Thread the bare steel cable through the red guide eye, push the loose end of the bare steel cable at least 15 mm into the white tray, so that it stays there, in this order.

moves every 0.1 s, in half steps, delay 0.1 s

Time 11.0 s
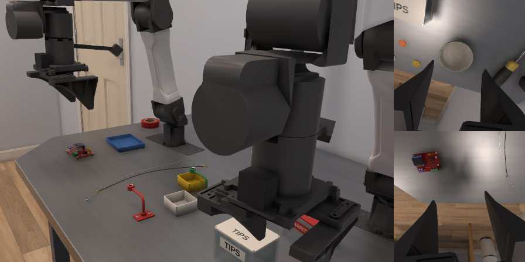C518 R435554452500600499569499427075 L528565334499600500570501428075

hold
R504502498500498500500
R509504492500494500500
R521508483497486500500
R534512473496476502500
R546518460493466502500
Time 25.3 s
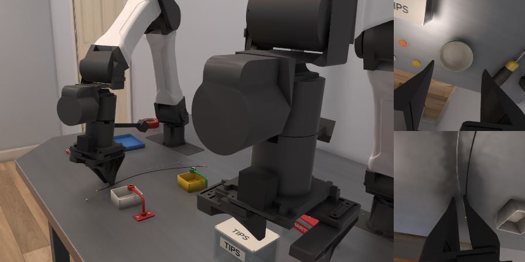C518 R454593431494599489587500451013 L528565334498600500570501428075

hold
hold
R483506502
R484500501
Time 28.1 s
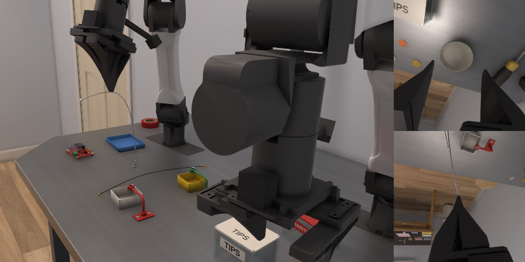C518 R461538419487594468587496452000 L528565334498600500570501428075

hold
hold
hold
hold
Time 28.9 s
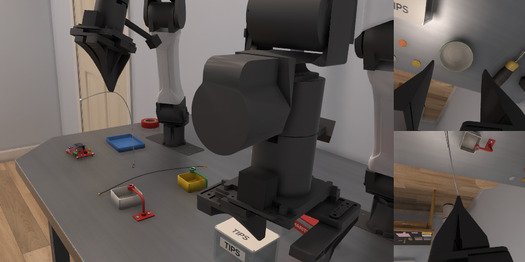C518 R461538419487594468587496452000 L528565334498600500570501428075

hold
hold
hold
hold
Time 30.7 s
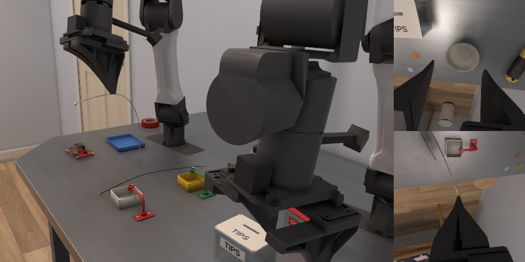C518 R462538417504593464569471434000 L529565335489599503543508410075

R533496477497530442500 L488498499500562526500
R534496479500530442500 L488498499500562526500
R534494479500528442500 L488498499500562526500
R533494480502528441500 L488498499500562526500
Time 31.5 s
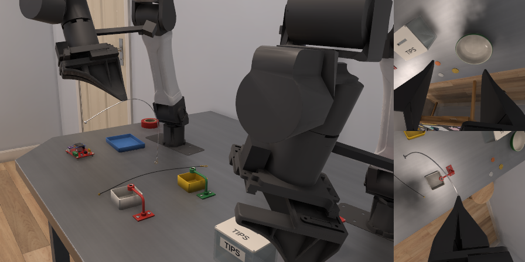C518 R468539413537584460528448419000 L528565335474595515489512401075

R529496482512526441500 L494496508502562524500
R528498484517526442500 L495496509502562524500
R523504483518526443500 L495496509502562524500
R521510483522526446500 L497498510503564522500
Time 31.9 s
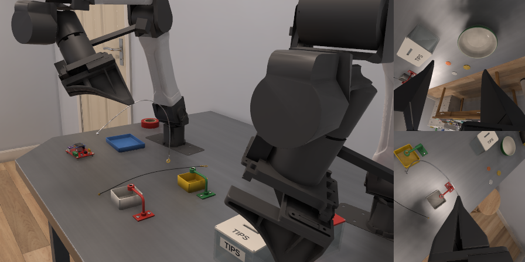C518 R471540411553575460505450414000 L527565334469593522462509408075

R518516483528526448500 L497498510503562522500
R516520482528526451500 L497498510503560522500
R513524483531526453500 L497498510503554520500
R511528486533526454500 L497496510502544517500
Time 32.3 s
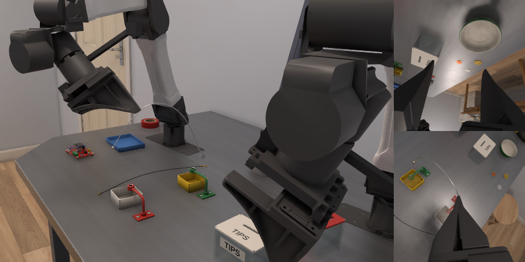C518 R474543409565566462485462409000 L527565335468590530439505421075

R508532486536526457500 L495496509503536512500
R507534488535524461500 L497498508503524510500
R504534488531522466500
R503528490525518474500
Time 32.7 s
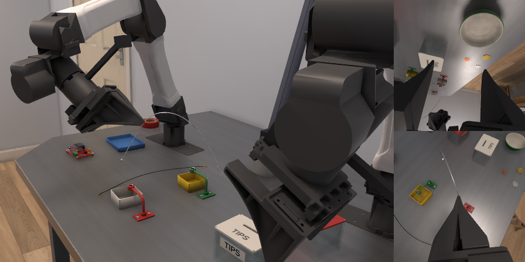C518 R475549409573558466469483406000 L527565335468588536426501433075

R500522490519514479500
hold
hold
hold
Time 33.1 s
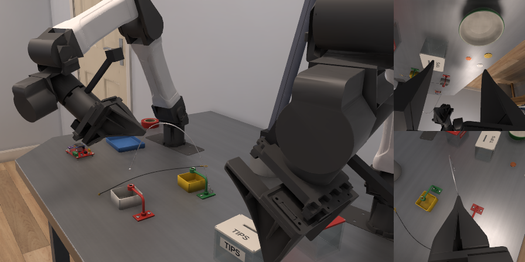C518 R476553408577555467462498408000 L527564335468587537424500436075

hold
hold
hold
hold
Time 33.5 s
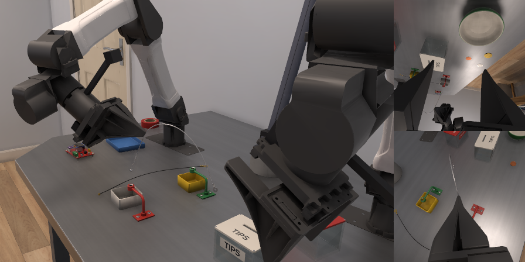C518 R476553408577554467461499408000 L527564335468587537423500436075

hold
hold
hold
hold
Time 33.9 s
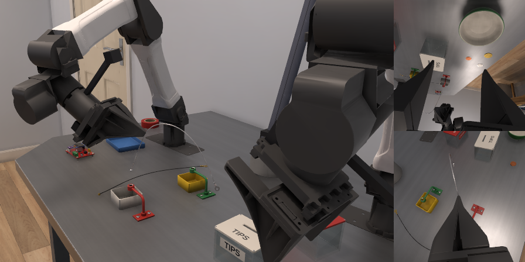C518 R476553408577554467461499408000 L527564335468587537423500436075

hold
hold
R499504494
R499508494
R499514492502502497500
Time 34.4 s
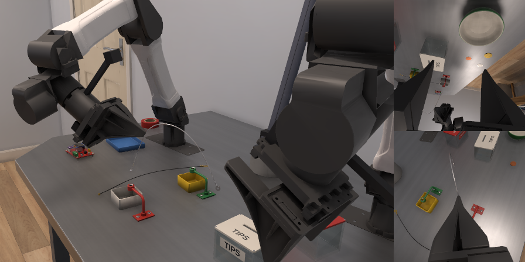C518 R476553408578554467461500408000 L527564335468587537423500436075

R500520490
R500524487502500497500
R500526487502500497500
R499522489501500496500
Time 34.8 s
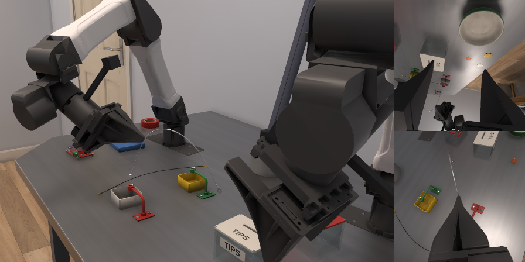C518 R476556407578554468461502408000 L527564335468587537423500436075

R499516489
hold
hold
R499500494
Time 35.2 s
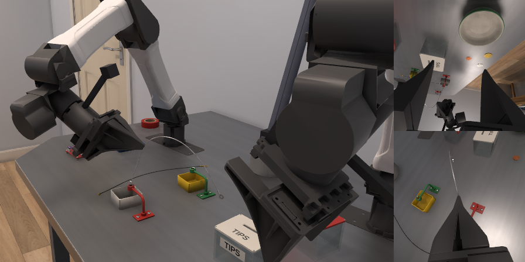C518 R476559406579553469462503408000 L527565335468587537423500436075

hold
hold
hold
hold
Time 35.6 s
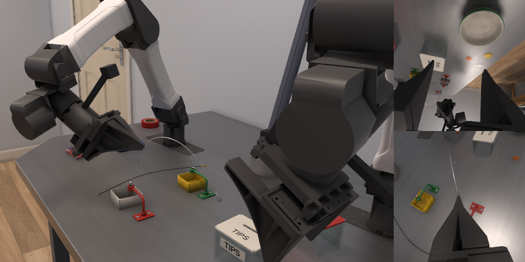C518 R476559406579553469462503408000 L527565335468587537423500436075

hold
hold
hold
hold
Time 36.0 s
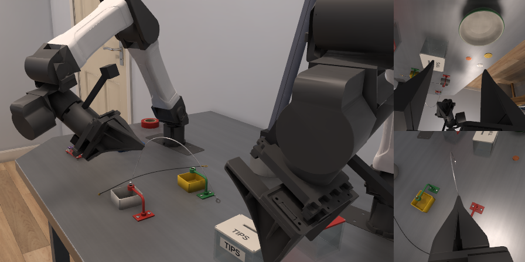C518 R476559406579553469462503408000 L527565335468587537423500436075

hold
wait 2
R501502496
R501504496500500497500
R500508497502500497500
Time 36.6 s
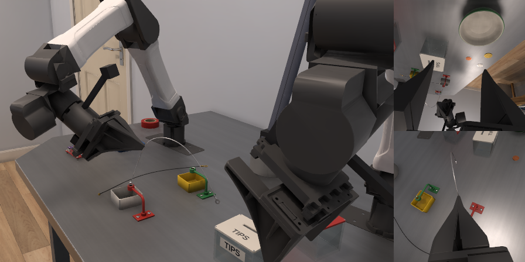C518 R476559406579553469462503408000 L527565335468587537423500436075

R498512496504500495500
R498514496
R497518498
R496518499
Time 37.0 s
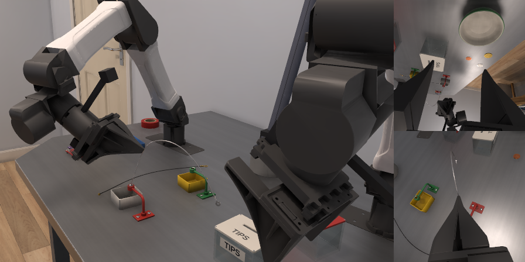C518 R475561406579553470462504408000 L527565335468587537423500436075

R494520498501500498500
R494526498500500503500
R494530498499500507500
R494534498500500513500
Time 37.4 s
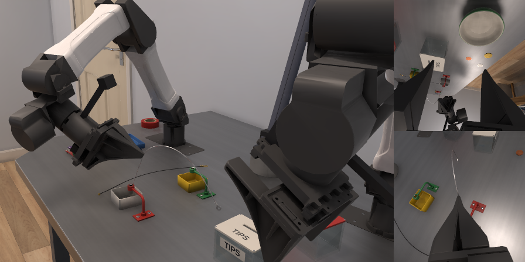C518 R475564405580553470461507408000 L527565335468587537423500436075

R493538499502500517500
R491540498504500521500
R491540498504500524500
R490536497503500522500
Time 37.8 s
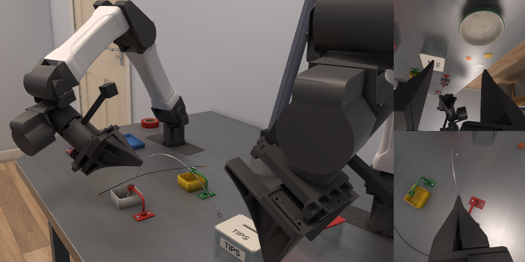C518 R475568406577556471461506408000 L527565335468587537423500436075

R491530498503500520500
R492522497
R494514498
hold
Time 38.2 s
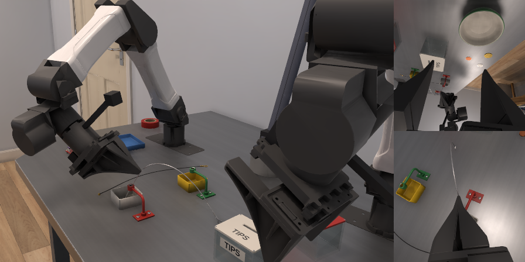C518 R474572406573563472461504408000 L527565335468587537423500436075

hold
hold
hold
hold
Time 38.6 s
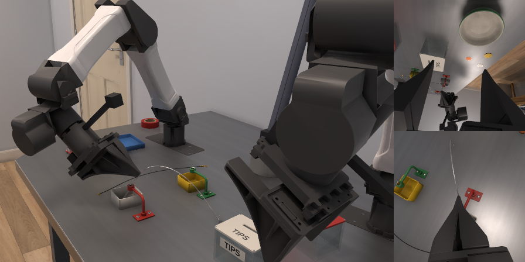C518 R474573405572564472461503408000 L527565335468587537423500436075

hold
hold
R498502499500502503516
hold
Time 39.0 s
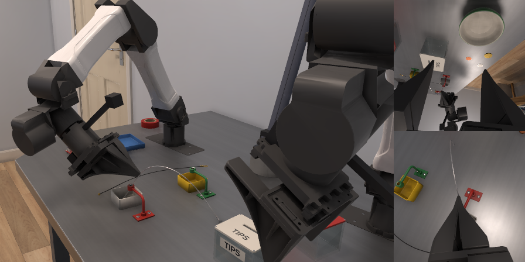C518 R474573405572564472461503408000 L527565335468587537423500436075

hold
hold
R498500499500500503500
hold
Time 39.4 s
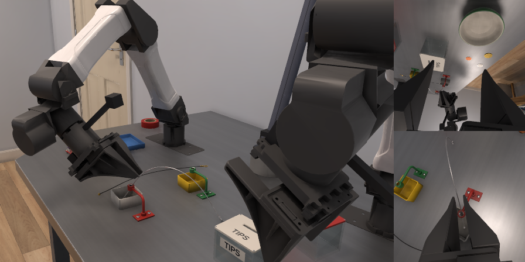C518 R474573405571564471461503408016 L527565335468587537423500436075

hold
R497500500
hold
hold
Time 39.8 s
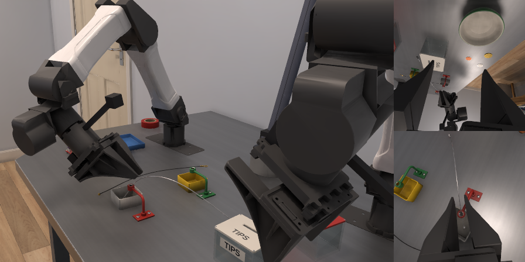C518 R474573405571564471461503408016 L527565335468587537423500436075

hold
hold
R497500500500500503529
R496498502
R492494504
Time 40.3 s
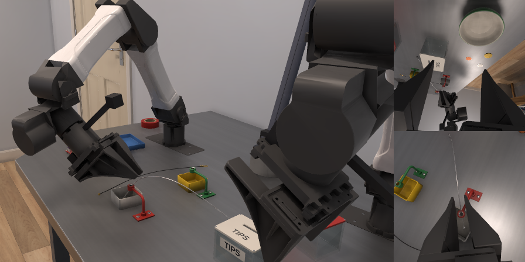C518 R474573405571564471461503408027 L527565335468587537423500436075

R482488507
R473478512500500503530
R465464519498498503500
R460452525495498504500
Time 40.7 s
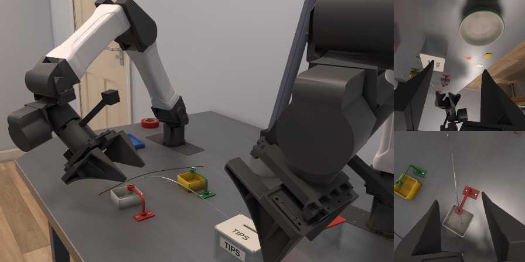C518 R470571405570564470459501409075 L527565335468587537423500436075

R461440528492496504500
R462434529489496504500
R472440526489496504500
R483452522
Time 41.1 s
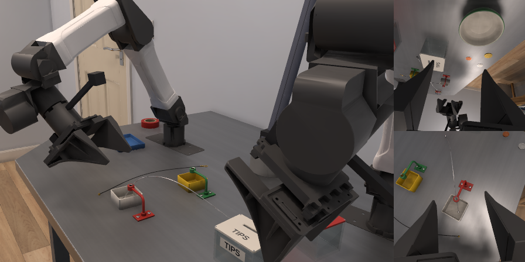C518 R463563407568564466459495409075 L527565335468587537423500436075

R492468517494496501500
hold
hold
hold
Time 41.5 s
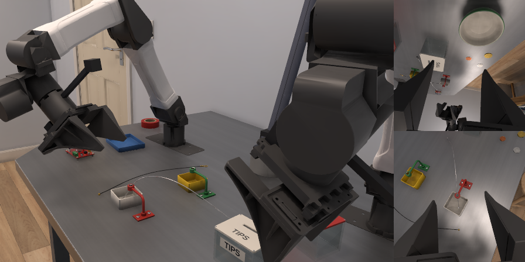C518 R461559409568564465460493409075 L527565335468587537423500436075

hold
hold
hold
hold
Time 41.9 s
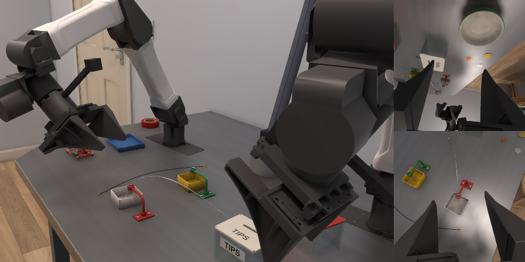C518 R462559410568564465460493409075 L527565335468587537423500436075

hold
hold
hold
hold
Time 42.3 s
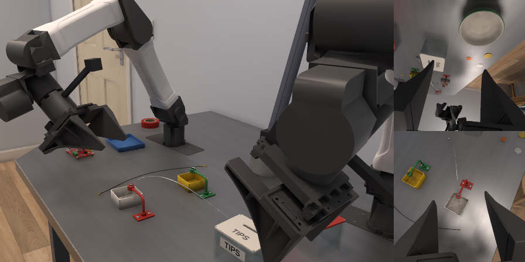C518 R462559410568564465460493409075 L527565335468587537423500436075

done
